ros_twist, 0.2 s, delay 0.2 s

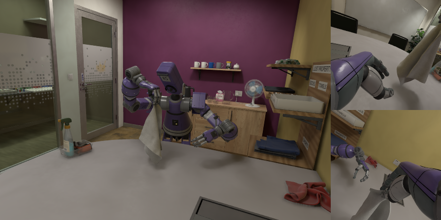R 586 -52 398, 5 26 -97, 30 92 26, 0, tips 14 42 123, 22 53 126, 4 54 125, -13 48 122. L 546 186 173, -14 -81 -57, -97 24 -9, 34, tips 15 -23 125, 21 -71 125, 4 -72 125, -12 -73 121. Base. Camera 1699 204 617, -96 -17 -22, -19 98 4

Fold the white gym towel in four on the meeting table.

right_twist: {linear: {x: 0.000, y: 0.000, z: 0.000}, angular: {x: 0.00, y: 0.00, z: 0.00}}
right_gripper: {position: 0.000}
right_thumb: {thumb_x: 0.000, thumb_y: 0.000, thumb_z: 0.000}
right_index: {index_x: 0.000, index_y: 0.000, index_z: 0.000}
right_middle: {middle_x: 0.000, middle_y: 0.000, middle_z: 0.000}
right_ring: {ring_x: 0.000, ring_y: 0.000, ring_z: 0.000}
left_twist: {linear: {x: 0.000, y: 0.000, z: 0.000}, angular: {x: 0.00, y: 0.00, z: 0.00}}
left_gripper: {position: 0.034}
left_thumb: {thumb_x: 0.000, thumb_y: 0.000, thumb_z: 0.000}
left_index: {index_x: 0.000, index_y: 0.000, index_z: 0.000}
left_middle: {middle_x: 0.000, middle_y: 0.000, middle_z: 0.000}
left_ring: {ring_x: 0.000, ring_y: 0.000, ring_z: 0.000}
cmd_vel: {linear: {x: 0.000, y: 0.000}, angular: {z: 0.00}}
